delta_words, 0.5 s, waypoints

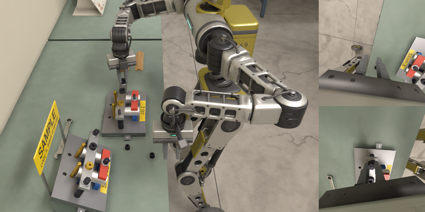R -151 813 1129, 0 100 1, 95 0 31, 16. L 39 751 658, 0 100 0, -100 0 -2, 26. Base. Camera 924, 0 65 76, 100 0 0

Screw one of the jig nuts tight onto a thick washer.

R right 1 up 1 near 1 cw 2 open 15 L right 0 B500500500
